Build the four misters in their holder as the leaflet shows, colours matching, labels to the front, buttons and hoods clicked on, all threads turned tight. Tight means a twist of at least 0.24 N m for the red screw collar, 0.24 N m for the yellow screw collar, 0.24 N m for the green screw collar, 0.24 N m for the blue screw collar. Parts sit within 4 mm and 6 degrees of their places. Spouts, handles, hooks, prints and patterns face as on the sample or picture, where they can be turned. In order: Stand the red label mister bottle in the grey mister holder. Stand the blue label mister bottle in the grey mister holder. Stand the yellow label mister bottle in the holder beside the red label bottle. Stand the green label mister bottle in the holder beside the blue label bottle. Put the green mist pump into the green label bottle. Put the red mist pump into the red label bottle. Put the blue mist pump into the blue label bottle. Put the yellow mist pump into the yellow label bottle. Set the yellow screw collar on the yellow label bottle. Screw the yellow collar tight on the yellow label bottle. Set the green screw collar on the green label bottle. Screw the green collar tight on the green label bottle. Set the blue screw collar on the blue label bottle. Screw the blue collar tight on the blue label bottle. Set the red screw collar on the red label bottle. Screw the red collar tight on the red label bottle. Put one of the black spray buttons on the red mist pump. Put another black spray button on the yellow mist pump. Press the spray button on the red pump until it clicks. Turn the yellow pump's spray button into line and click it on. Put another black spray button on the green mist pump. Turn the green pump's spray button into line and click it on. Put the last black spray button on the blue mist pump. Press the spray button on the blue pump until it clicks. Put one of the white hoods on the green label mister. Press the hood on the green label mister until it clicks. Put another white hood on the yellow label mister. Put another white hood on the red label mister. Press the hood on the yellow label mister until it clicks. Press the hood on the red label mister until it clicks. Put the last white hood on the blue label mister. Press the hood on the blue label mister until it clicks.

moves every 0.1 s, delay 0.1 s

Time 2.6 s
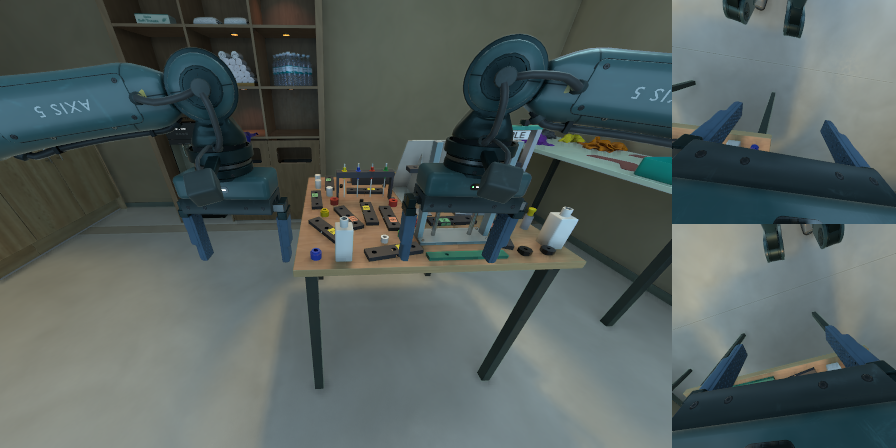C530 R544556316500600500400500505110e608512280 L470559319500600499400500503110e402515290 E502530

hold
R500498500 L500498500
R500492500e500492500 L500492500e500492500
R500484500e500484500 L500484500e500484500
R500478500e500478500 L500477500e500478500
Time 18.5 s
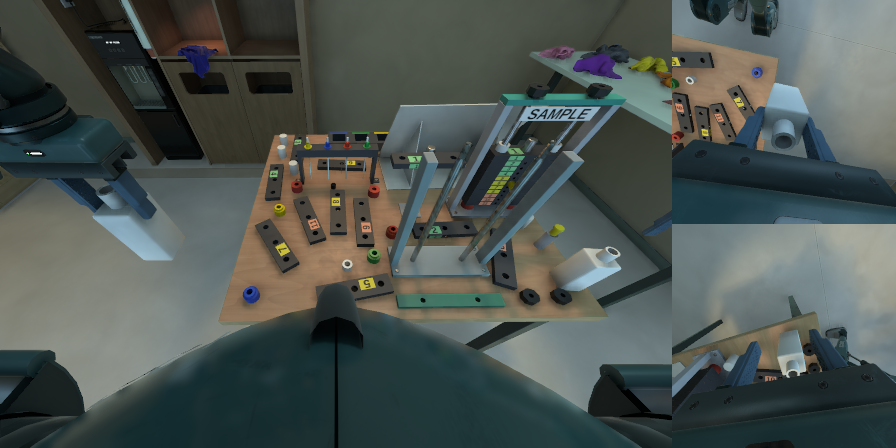C550 R668601313500600500492500400068e637539244 L428566306500600500400500501051e373529259 E500550

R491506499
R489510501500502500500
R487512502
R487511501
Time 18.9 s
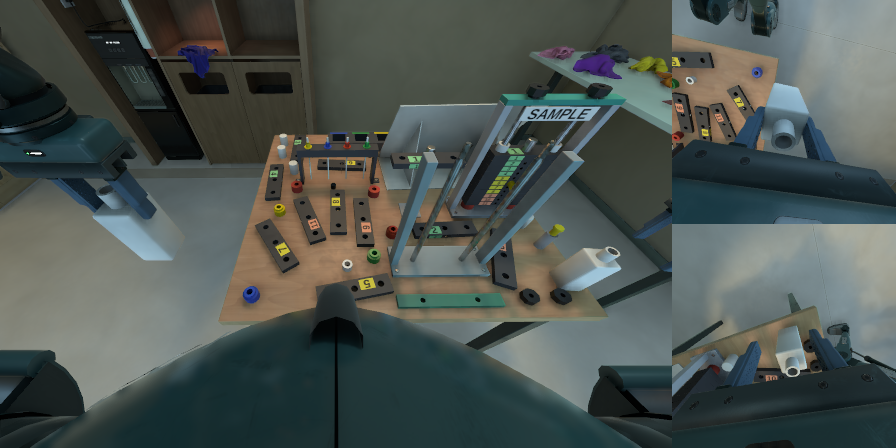C550 R664604313500600500487500401068e638539243 L428566306500600500400500501051e373529259 E500550

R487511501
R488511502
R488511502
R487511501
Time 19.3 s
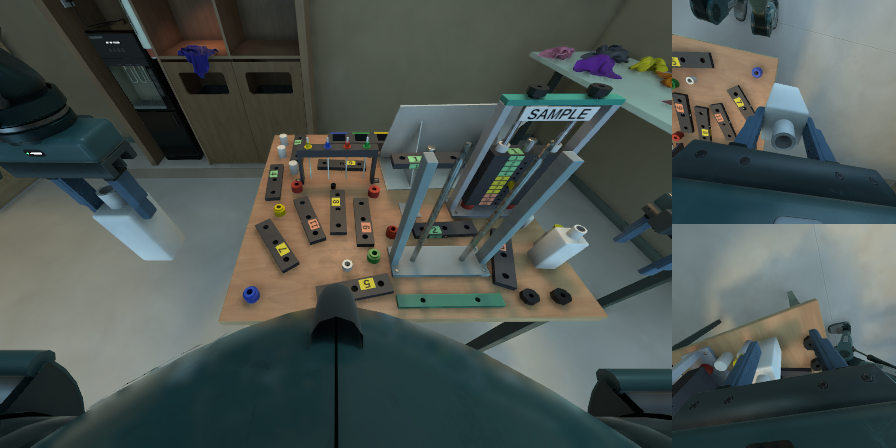C550 R659609313500600500487500401068e638540243 L428566306500600500400500501051e373529259 E500550

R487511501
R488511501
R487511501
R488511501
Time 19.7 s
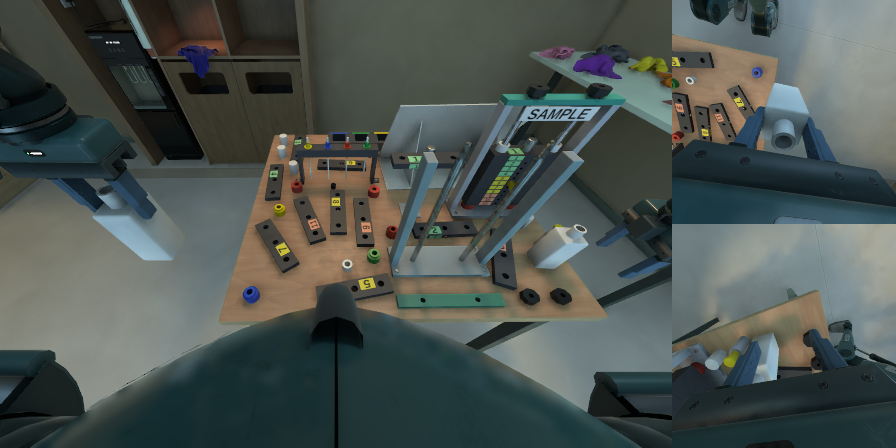C550 R653613314500600500487500401068e638540243 L428566306500600500400500501051e373529259 E500550

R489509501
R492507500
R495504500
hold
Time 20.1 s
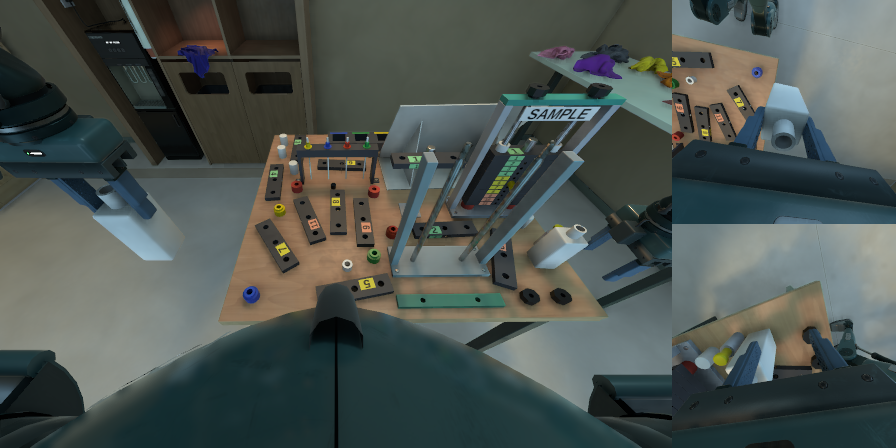C550 R649617314500600500488500401068e638541243 L428566306500600500400500501051e373529259 E500550

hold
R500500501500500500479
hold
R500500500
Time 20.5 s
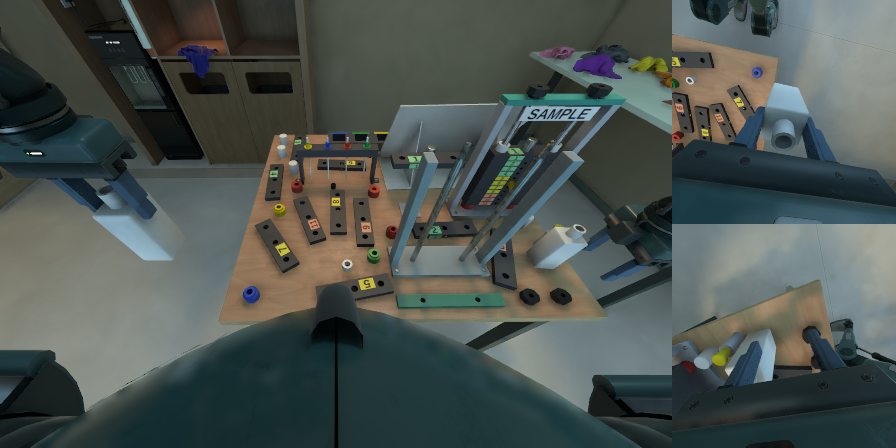C550 R649617314500600500487500401061e638541243 L428566306500600500400500501051e373529259 E500550

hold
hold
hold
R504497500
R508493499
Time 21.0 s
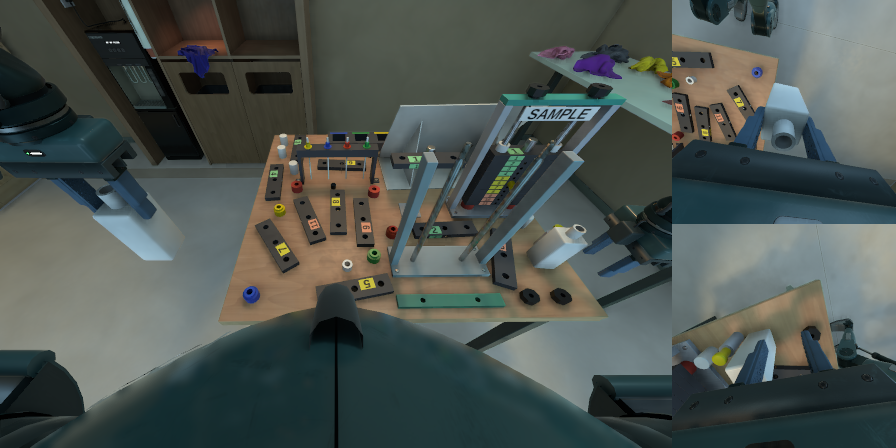C550 R649617314500600500487500401047e638541243 L428566306500600500400500501051e373529259 E500550

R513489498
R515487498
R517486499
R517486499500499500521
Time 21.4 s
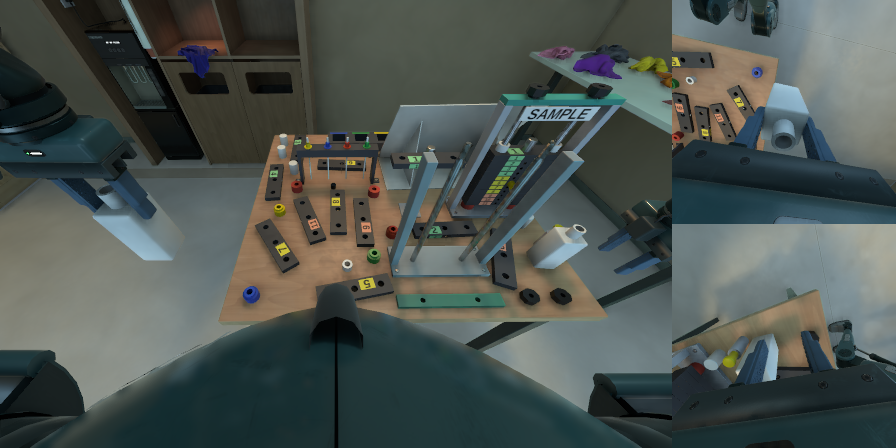C550 R655612313500600500487500401047e638541242 L428566306500600500400500501051e373529259 E500550

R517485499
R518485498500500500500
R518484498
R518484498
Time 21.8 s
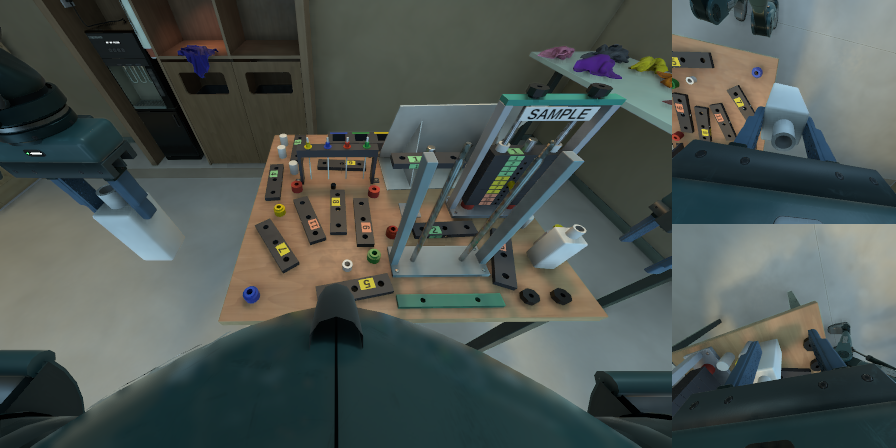C550 R662606313499600500488500401068e638540243 L428566306500600500400500501051e373529259 E500550

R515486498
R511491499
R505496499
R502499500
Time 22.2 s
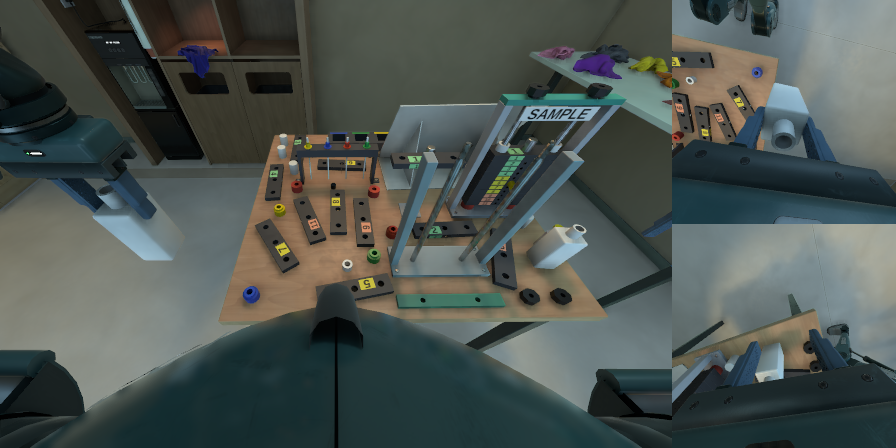C550 R668601312499600500488500401068e638539244 L428566306500600500400500501051e373529259 E500550

hold
hold
R495500503500494500500
R490500506500486500500
R484500511500474500500
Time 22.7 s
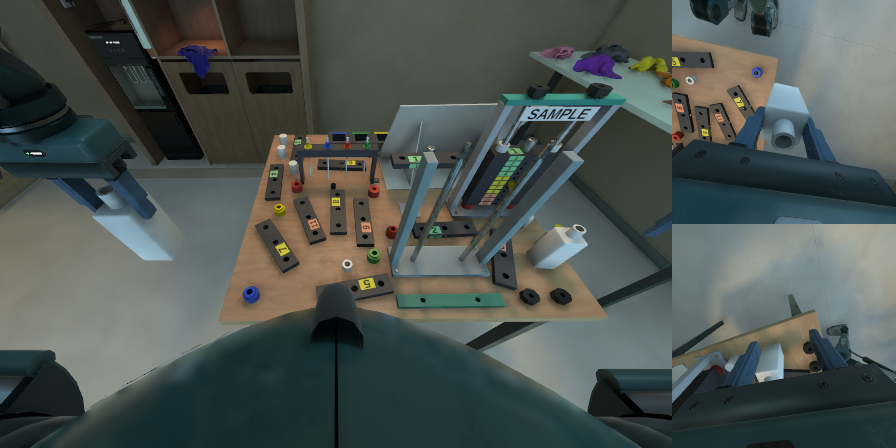C550 R667601312499600500491500400068e637539244 L428566306500600500400500501051e373529259 E500550

R479500514500463500500
R474500517500455500500
R473501518501453499500
R472501519501453500500e497496512
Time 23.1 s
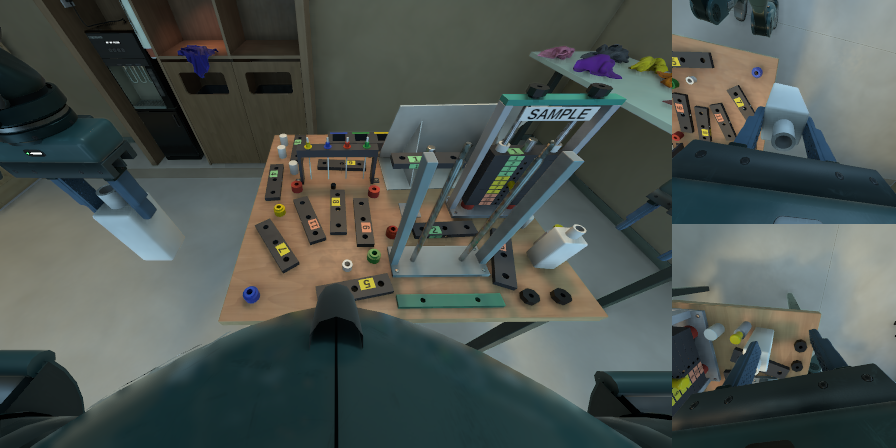C550 R659601318499600500539500408068e637539247 L428566306500600500400500501051e373529259 E500550

R473500518500453500500e497494513 Le501498500
R474500518500454500500
R476500516501457500500
R482500512500467500500
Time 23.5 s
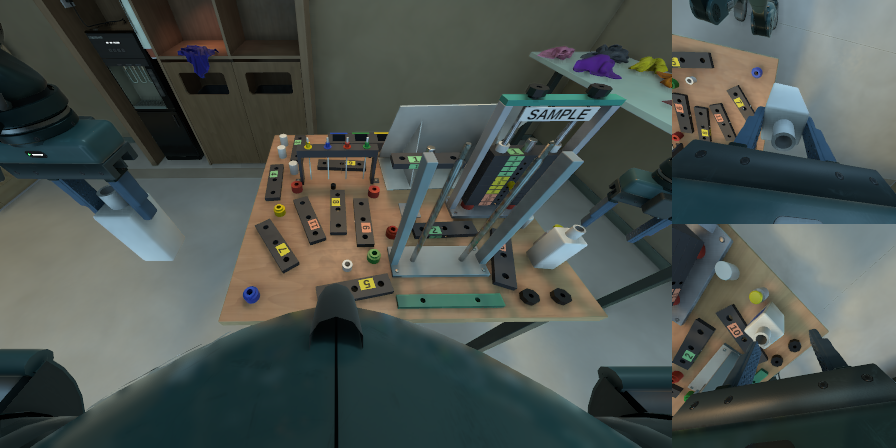C550 R648601326500600500588500453068e636537253 L428566306500600500400500501051e373528258 E500550

R488500508500478499500
R495500504500489499500
R498500501
hold
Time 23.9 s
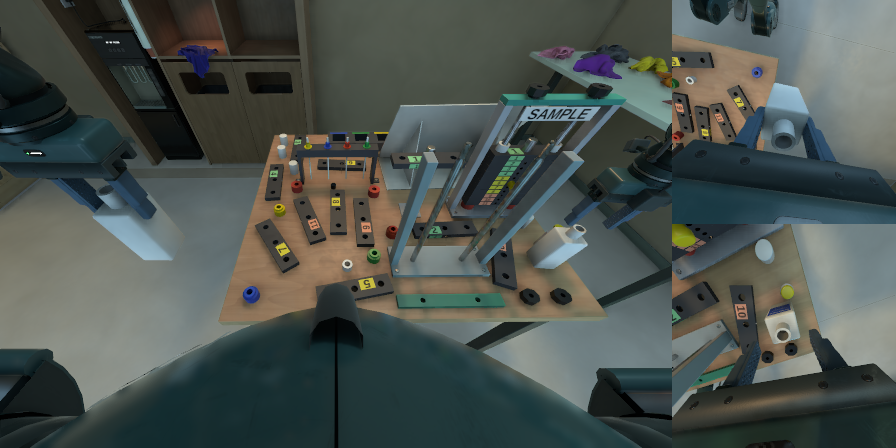C550 R642601330501600500599499487068e635537256 L428566306500600500400500501051e373528258 E500550

hold
R500505500500500500500
R500511501
R500518501500499501500
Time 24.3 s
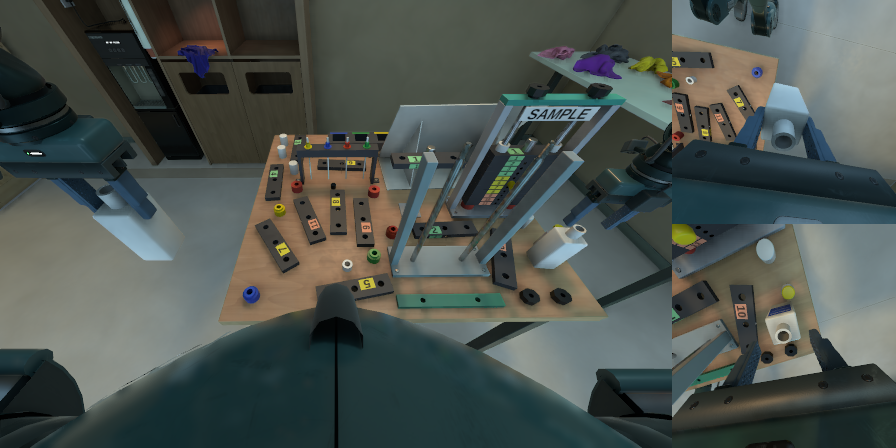C550 R642603330501600500599499487068e635537256 L428566306500600500400500501051e373528259 E500550

R500523502
R500526501
R500526500
R500521500
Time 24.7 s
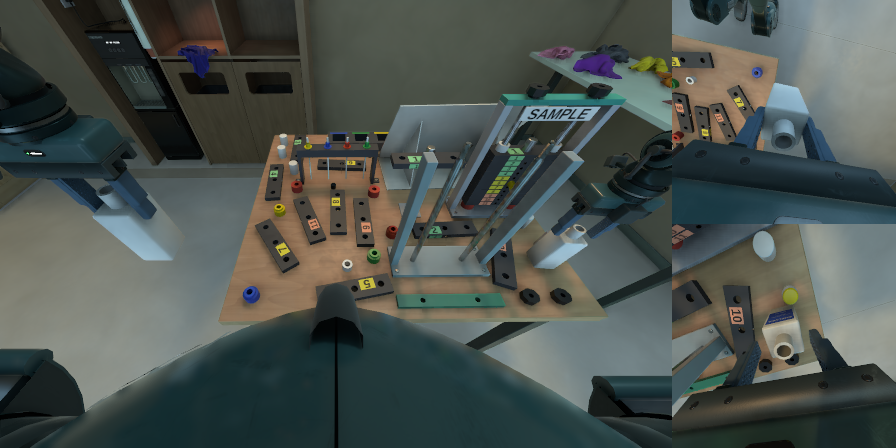C550 R642612330500600500599500488068e634539258 L428566306500600500400500501051e373528258 E500550

R500514500
R500507500
hold
hold
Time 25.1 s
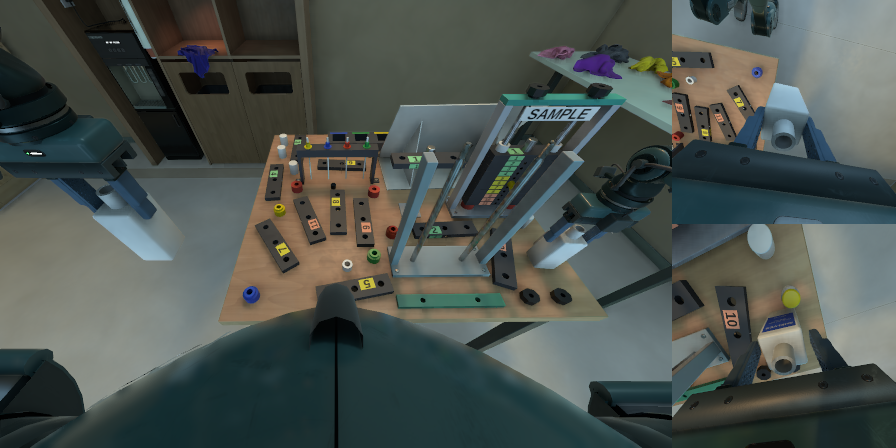C550 R642617330500600500599500488068e634541259 L428566306500600500400500501051e373528258 E500550

R500500500500499500479
hold
R500500500500500500500
hold
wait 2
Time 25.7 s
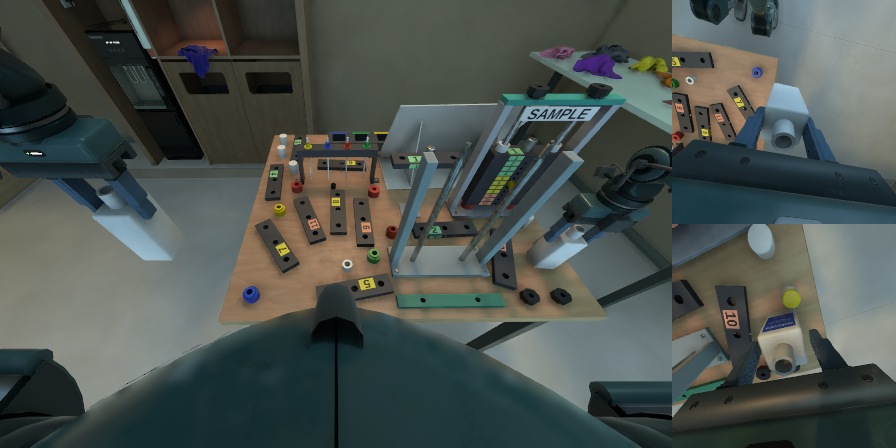C550 R642617330500600500599500489068e634541259 L428566306500600500400500501051e373528259 E500550

hold
hold
hold
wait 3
R500493500
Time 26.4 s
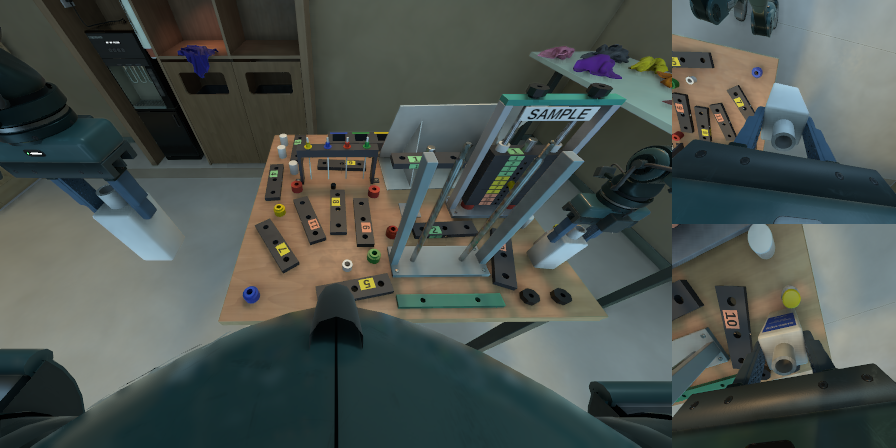C550 R642617330500600500599500489051e634541259 L428566306500600500400500501051e373528259 E500550

R500484500
R500470500
R500458500
R500449500e501488494
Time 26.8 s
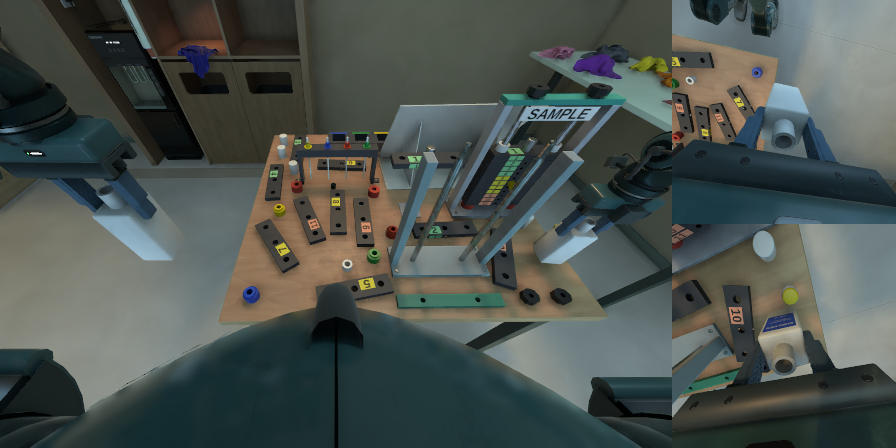C550 R642609330500600500599500489051e635539257 L428566306500600500400500501051e373528258 E500550

R500444500e500486497
R500444500
R500444500
R500444500
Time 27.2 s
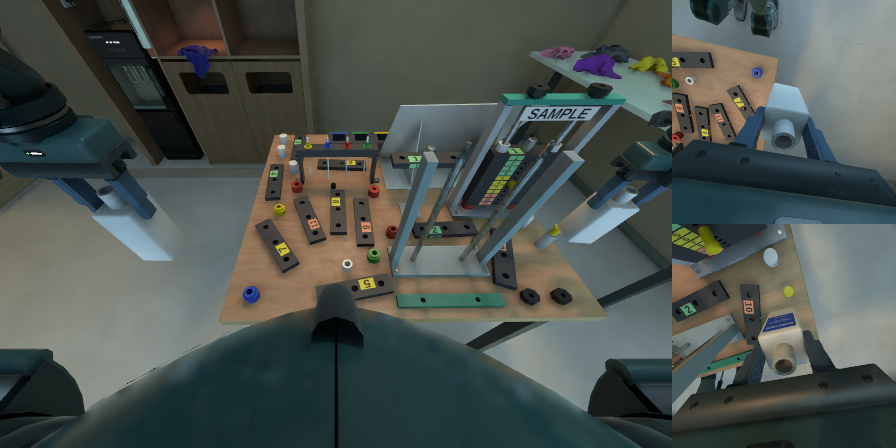C550 R642585330500600500599500489051e635534255 L428566306500600500400500501051e373528258 E500550

R500444500
R500444500
R500444500
R500444499
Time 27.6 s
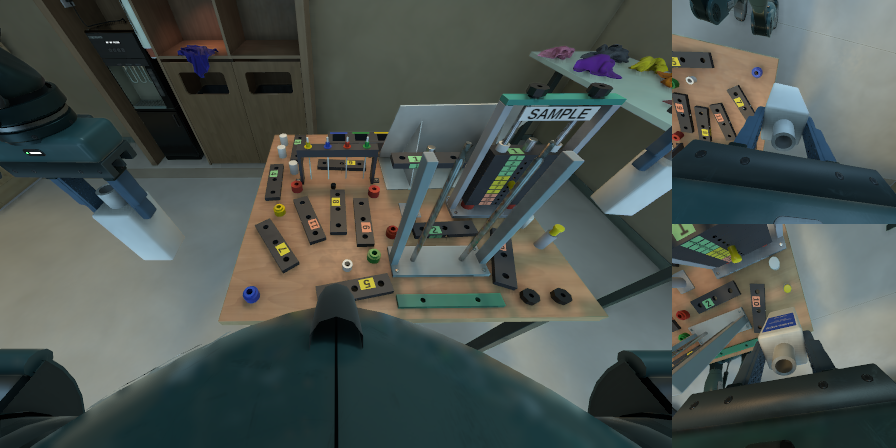C550 R642562330499600500599501488051e633529258 L428566306500600500400500501051e373528259 E500550

R499444499e489473512
R493446498e487464507
R485448495e486457499
R472458489e490463489
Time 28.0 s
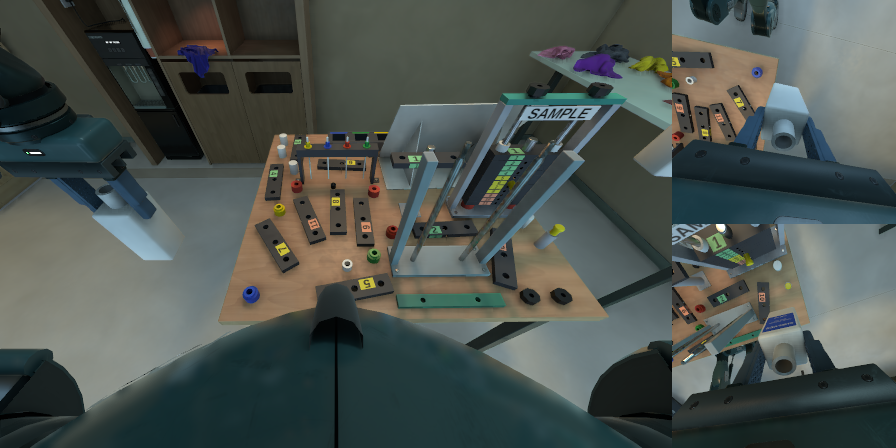C550 R640539330499600500599501488051e629518263 L428566306500600500400500501051e373528258 E500550

R460469484e495473482
R452485480e501487480 L500500500
R449495479e504496483
R448501479e505501487
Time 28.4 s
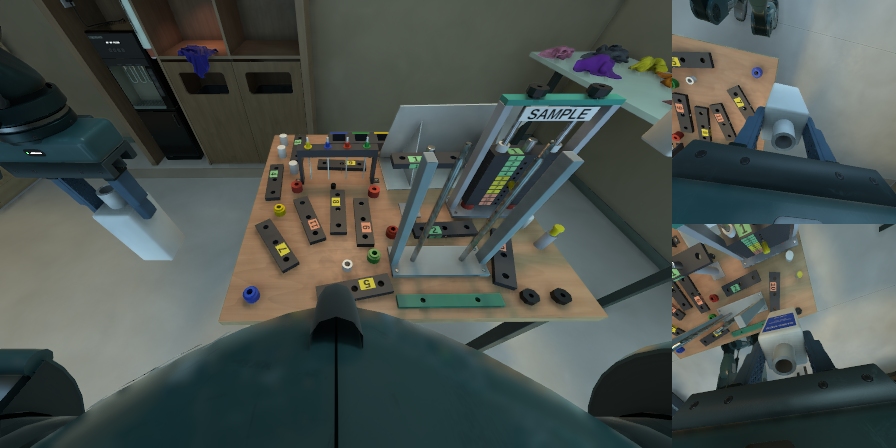C550 R623528323500600500599500488051e627506257 L428566306500600500400500501051e373528259 E500550

R447502480e503500492
R446502480e500498495
R445502479
R447506480e499500503
